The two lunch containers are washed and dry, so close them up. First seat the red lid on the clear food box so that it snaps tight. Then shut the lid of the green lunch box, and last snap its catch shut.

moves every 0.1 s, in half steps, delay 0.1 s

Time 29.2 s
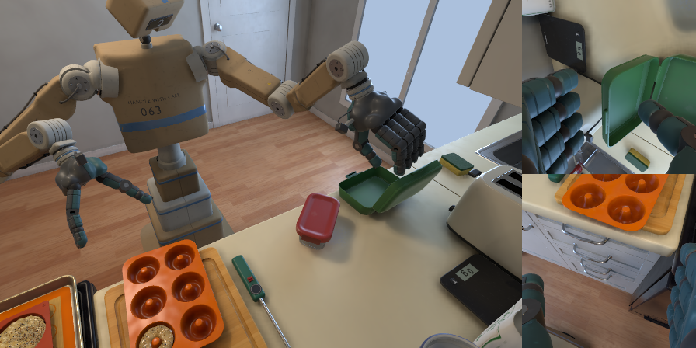C539 R401645383558568455437502422156t500404681i543593684m514593684r486593684l457593684e292638432 L585610405550581469455555570070t500550680i543454683m514454683r486454683l457454683e520605484

hold
hold
hold
L501498503
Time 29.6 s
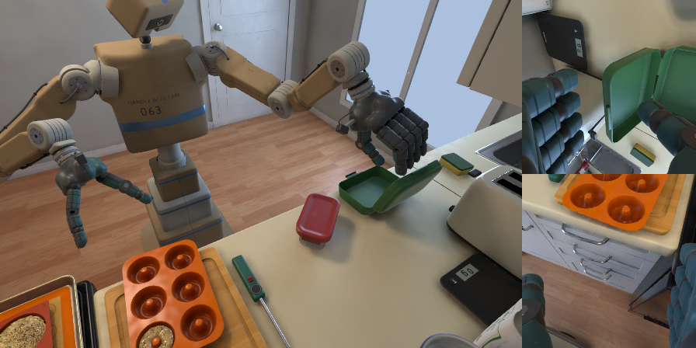C539 R401645383558569455437502422156t500404681i543593684m514593684r486593684l457593684e292638432 L585610405551581470456554572070t500550680i543454683m514454683r486454683l457454683e520605484

hold
L511504505
L531516508
L556532510
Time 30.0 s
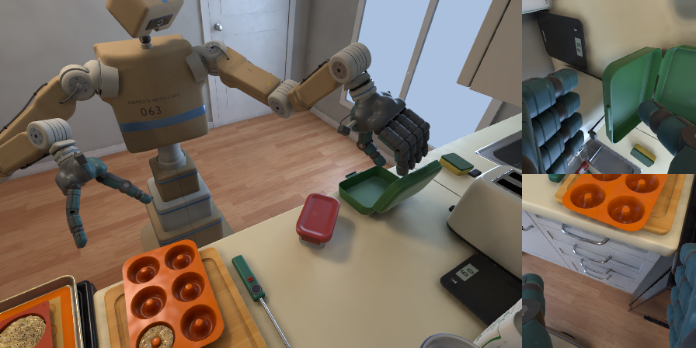C539 R401645383558568455437502422156t500404681i543593684m514593684r486593684l457593684e292638432 L588612406551581470456554572070t500550680i543454683m514454683r486454683l457454683e521605485

L575546514
L579552514
L569554512498502499500
L544550513
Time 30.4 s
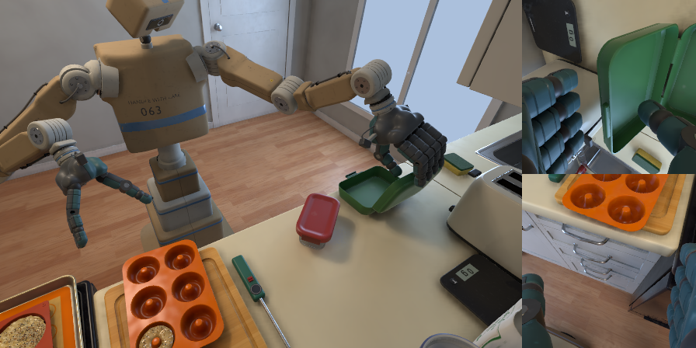C539 R402645383558569455437502422156t500404681i543593684m514593684r486593684l457593684e292638432 L605624408550581470456554572070t500550680i543454683m514454683r486454683l457454683e523602487

L512544518
L490526527497500498500
L477504538497500498500
L472490549497500498500
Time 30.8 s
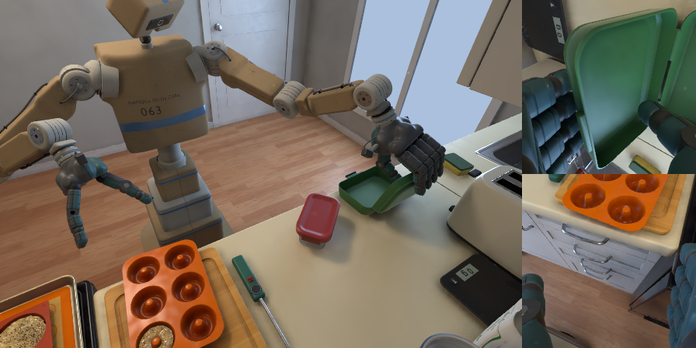C539 R402645383558569455437502422156t500404681i543593684m514593684r486593684l457593684e292638432 L605630413552580469457556571071t500550680i543454683m514454683r486454683l457454683e526612494

L470492557496498499500
L469496558496498499500
L469498554494500498500
L470502552494500498500
